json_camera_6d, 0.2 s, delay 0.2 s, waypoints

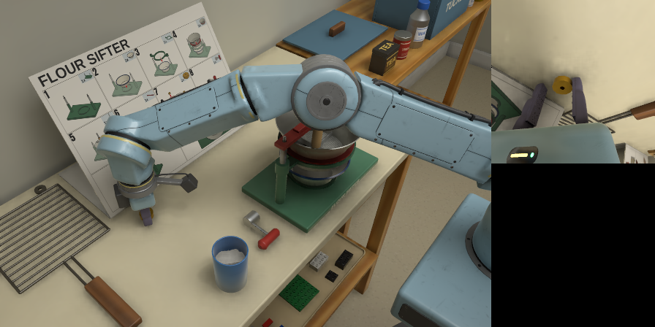R -192 105 874, 1 73 69, 33 65 -69, 43. Camera 1509, 0 -73 -68
{"arm": {"position": [-0.192, 0.105, 0.874], "rotation": [0.943, -0.237, 0.234, 0.333, 0.646, -0.687], "gripper": 0.043}}

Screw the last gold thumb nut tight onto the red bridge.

{"arm": {"position": [-0.194, 0.105, 0.877], "rotation": [0.941, -0.241, 0.238, 0.338, 0.644, -0.686], "gripper": 0.000}}
